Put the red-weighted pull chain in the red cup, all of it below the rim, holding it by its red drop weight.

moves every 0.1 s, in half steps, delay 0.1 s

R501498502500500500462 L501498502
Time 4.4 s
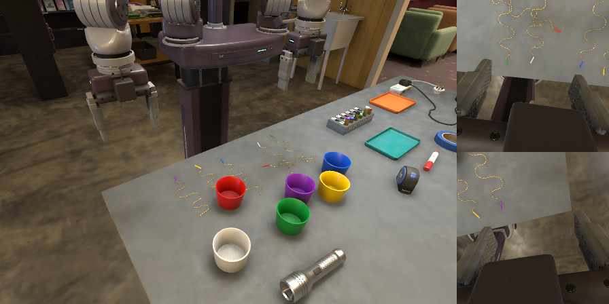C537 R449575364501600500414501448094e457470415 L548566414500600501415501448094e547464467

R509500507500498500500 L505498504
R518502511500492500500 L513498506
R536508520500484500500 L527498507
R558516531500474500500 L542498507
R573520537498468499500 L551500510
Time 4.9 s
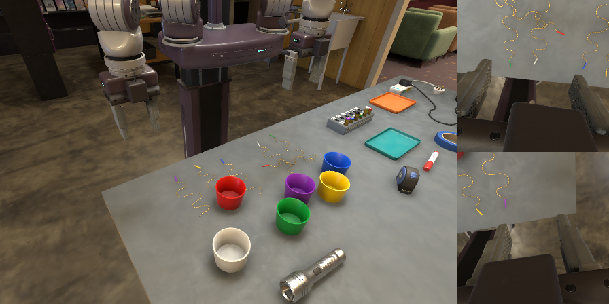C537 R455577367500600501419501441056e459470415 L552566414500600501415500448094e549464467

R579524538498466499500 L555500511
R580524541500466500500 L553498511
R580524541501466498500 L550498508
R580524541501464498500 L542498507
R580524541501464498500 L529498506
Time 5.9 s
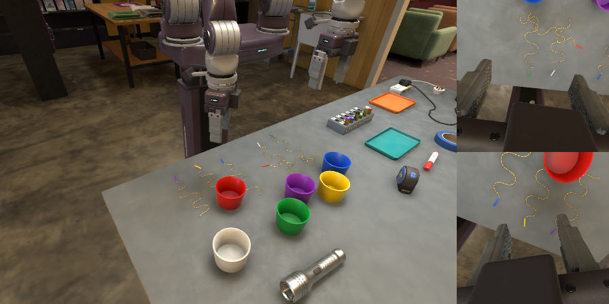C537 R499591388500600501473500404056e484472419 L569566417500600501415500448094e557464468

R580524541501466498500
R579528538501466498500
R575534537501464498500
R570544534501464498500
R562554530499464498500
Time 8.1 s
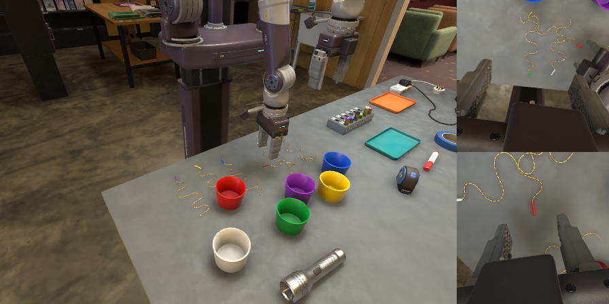C537 R533618405500600500537500407056e514495422 L569566417500600501415500448094e557464469

R498520501
R496536499500504500500
R494544498
R494542498498504499500
R498532499
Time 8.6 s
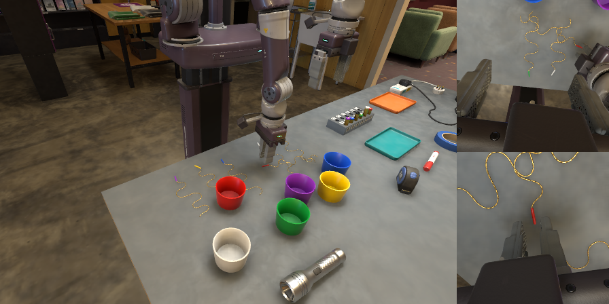C537 R532626404500600501535501406020e515501420 L569566417500600501415500448094e557464469

R499520502
R499512504
R499506502
R499504502
R498504501
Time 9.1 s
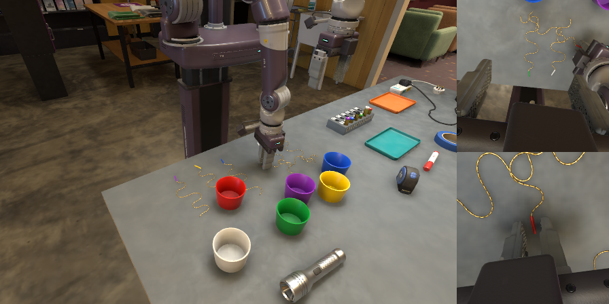C537 R532631404500600500534500406020e516506419 L569566417500600501415500448094e557464469

hold
R500500500
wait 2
R499500502
R499502502
R499502502
hold
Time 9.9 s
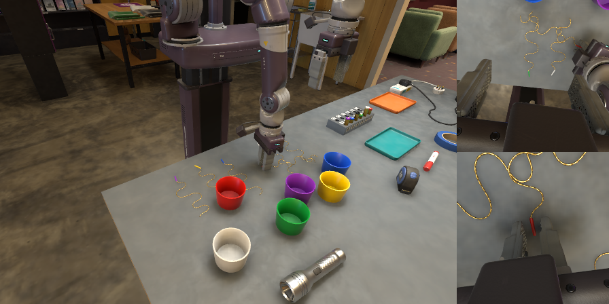C537 R532632404500600500534500406020e517507419 L569566417500600501415500448094e557464469

hold
R499500502500500500496
hold
R499498502500500500496
hold
R498498499500500500497
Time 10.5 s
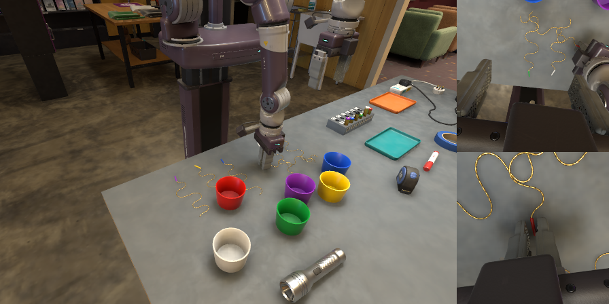C537 R532632404500600500534500406012e517508419 L569566417500600501415500448094e557464469

hold
R499498502500500500497
hold
R499498502498500499497
hold
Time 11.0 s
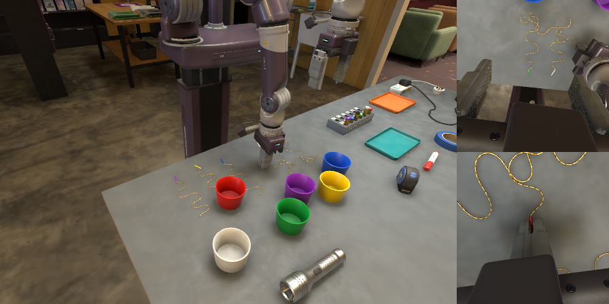C537 R532632404500600500534500406003e517507419 L569566417500600501415500448094e557464469

hold
R499486502500500500505
R499470502
R498448501501500498500
R498426501499500498500
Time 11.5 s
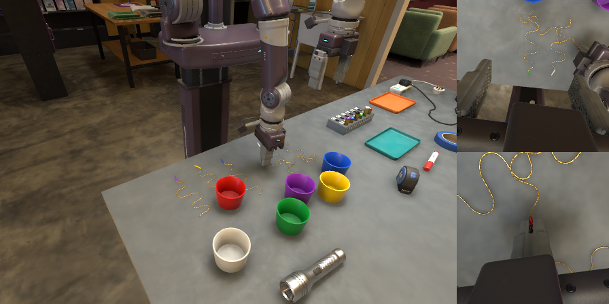C537 R532627404500600500534500406003e516504420 L569566417500600501415500448094e557464469

R497406503497500497500
R499394504497500497500
R499388504497500497500
R498386501497500497500
R498388501499500498500
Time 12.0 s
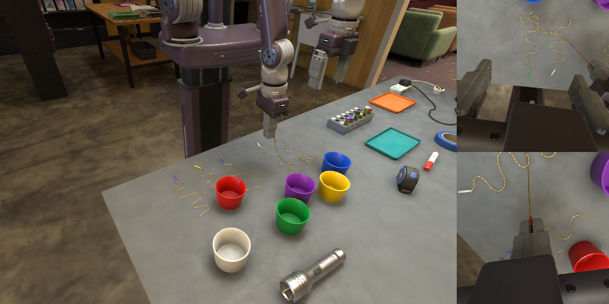C537 R532600404505600495534494406003e508482427 L569566417500600501415500448094e557464469

R498390501499500498500
R498396501499500498500
R499406502499500498500
R499420502
R498436501500500500500
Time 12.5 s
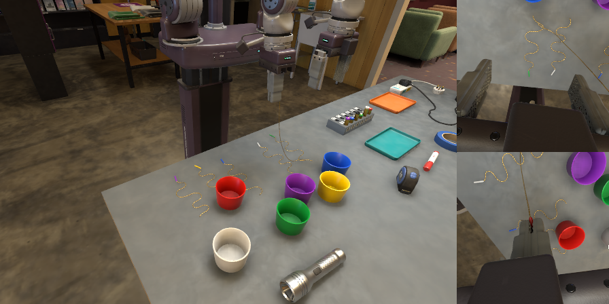C537 R532572404508599493534491406003e495463439 L569566417500600501415500448094e557464468

R499448502
R499456502
R498460499498500499500
R495460496
R486456490
